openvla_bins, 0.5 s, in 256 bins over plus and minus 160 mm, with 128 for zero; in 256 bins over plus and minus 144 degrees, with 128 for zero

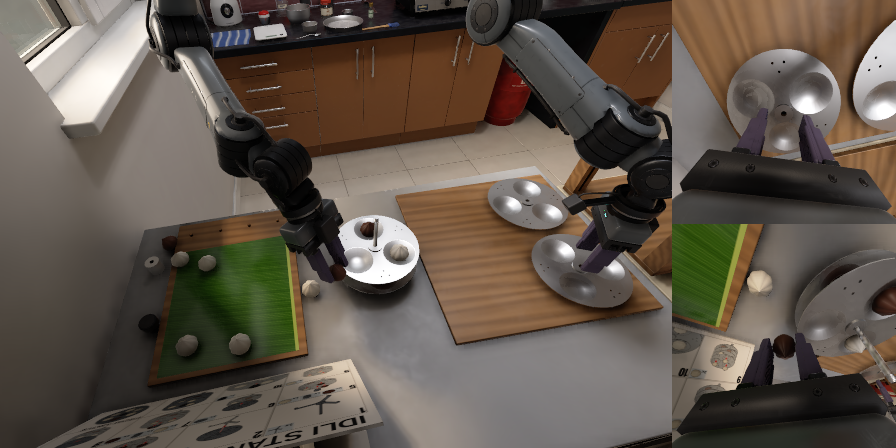R -6 80 589, 36 79 50, 61 -60 51, 32. L 489 60 623, 6 67 74, 31 -71 63, 45. Base. Camera 587, -5 -68 -74

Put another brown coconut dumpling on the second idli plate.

163 101 146 126 118 113 85 128 128 128 128 128 128 122 128 128 128
